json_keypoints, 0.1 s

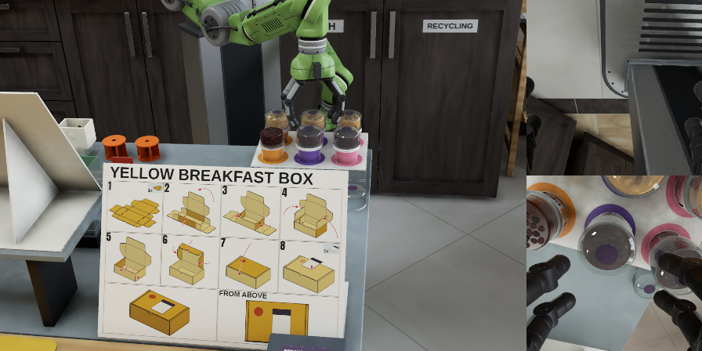R 485 -159 949, 8 -6 -100, 42 91 -3, 71, tips 19 -44 146, 18 44 147, -18 43 146, -18 -44 146. L 77 189 598, -25 0 -97, 0 -100 0, 126, tips 18 74 147, 18 -74 147, -18 -74 147, -18 74 147. Base. Camera 1596 -1004 1604, -73 47 -50, 56 83 -5
{"right": {"points": [475.7, -151.3, 1068.9, 465.4, -200.3, 950.6, 504.1, -117.5, 948.3], "thumb": [18.6, -43.6, 146.4], "index": [18.4, 43.8, 146.5], "middle": [-18.4, 43.4, 146.4], "ring": [-18.4, -43.7, 146.2]}, "left": {"points": [107.0, 189.2, 714.6, 77.1, 116.1, 598.4, 76.6, 262.2, 598.5], "thumb": [18.4, 74.0, 146.6], "index": [18.4, -74.1, 146.5], "middle": [-18.4, -74.1, 146.5], "ring": [-18.4, 74.1, 146.5]}, "base": [0.0, 0.0, 0.000]}

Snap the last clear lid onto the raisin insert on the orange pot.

{"right": {"points": [485.4, -152.7, 1070.5, 480.8, -202.8, 952.4, 505.6, -114.9, 949.4], "thumb": [18.5, -43.8, 146.4], "index": [18.4, 44.2, 146.5], "middle": [-18.4, 43.7, 146.4], "ring": [-18.4, -44.0, 146.2]}, "left": {"points": [106.8, 189.3, 714.5, 76.9, 116.1, 598.4, 76.4, 262.2, 598.4]}}
